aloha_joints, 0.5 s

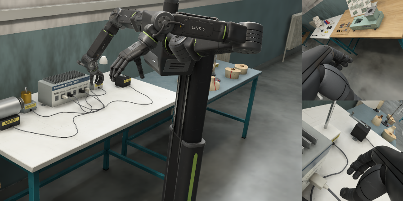R joints 60 84 -119 83 -119 63 -11, 207 -647 105, 9 -16 -98, -81 -59 2, 25, tips 13 21 104, 18 59 106, 3 59 105, -11 55 102, -24 56 92. L joints 50 119 -35 122 105 -59 16, 369 431 525, 0 0 -100, -100 0 0, 81, tips 13 10 103, 18 -89 104, 3 -90 105, -11 -90 102, -24 -88 86. Torso joints 921. Base. Camera 762 1580 936, -36 -86 -37, -93 35 9
[0.875, 2.069, -0.616, 2.137, 1.839, -1.036, 0.280, 1.00, 0.013, 0.010, 0.103, 0.018, -0.089, 0.104, 0.003, -0.090, 0.105, -0.011, -0.090, 0.102, -0.024, -0.088, 0.086, 1.050, 1.474, -2.082, 1.457, -2.082, 1.092, -0.190, 0.31, 0.013, 0.021, 0.104, 0.018, 0.059, 0.106, 0.003, 0.059, 0.105, -0.011, 0.055, 0.102, -0.024, 0.056, 0.092, 0.921, 0.000, 0.000, 0.000]

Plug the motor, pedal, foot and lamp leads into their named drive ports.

[0.873, 2.067, -0.614, 2.136, 1.838, -1.037, 0.282, 1.00, 0.013, 0.010, 0.103, 0.018, -0.089, 0.104, 0.003, -0.090, 0.105, -0.011, -0.090, 0.102, -0.024, -0.088, 0.086, 1.026, 1.673, -2.067, 1.839, -2.147, 1.198, -0.061, 0.41, 0.013, 0.016, 0.104, 0.018, 0.062, 0.106, 0.003, 0.063, 0.105, -0.011, 0.063, 0.102, -0.023, 0.064, 0.092, 0.921, 0.000, 0.000, 0.000]
